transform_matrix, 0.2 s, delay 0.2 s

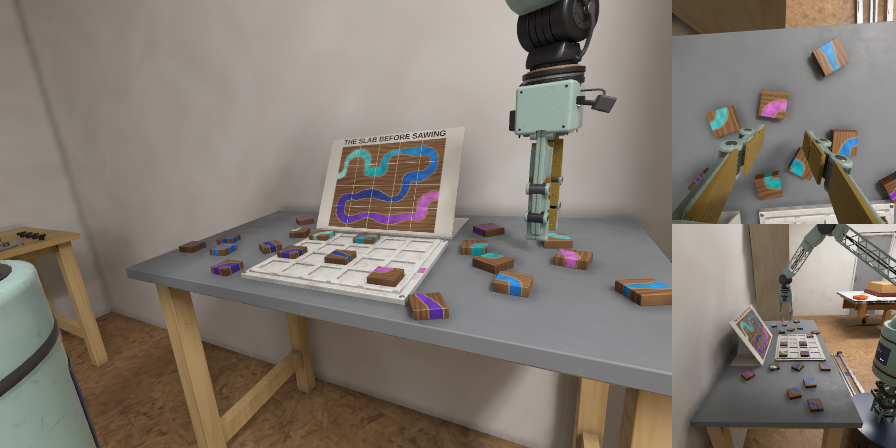R 737 -490 904, -1 2 -100, -98 20 1, 66. Base. Camera 20 -489 1102, 82 52 -25, 51 -86 -11
matrix: -0.200 -0.980 -0.008 0.737 -0.980 0.200 0.016 -0.490 -0.014 0.011 -1.000 0.904; gripper: 0.066
base: 0.000 0.000 0.000

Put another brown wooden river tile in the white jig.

matrix: -0.234 -0.972 0.003 0.753 -0.972 0.234 0.002 -0.538 -0.003 -0.003 -1.000 0.887
